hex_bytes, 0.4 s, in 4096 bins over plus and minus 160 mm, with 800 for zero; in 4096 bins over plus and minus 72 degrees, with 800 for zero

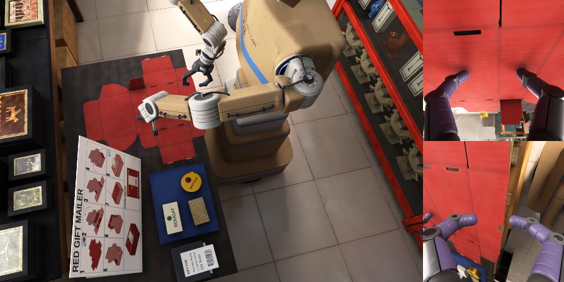R -32 1160 758, -36 90 -25, 89 41 21, 45, tips 0 -31 130, 0 30 130. L -196 1172 615, -10 91 40, -97 0 -24, 76, tips 0 45 146, 0 -47 146. Base. Camera 1191, 4 92 39, 100 -4 0

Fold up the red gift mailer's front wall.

81884B88C80280480DA468008008008008008008007FC80B80380080569680080D802800800800800800800
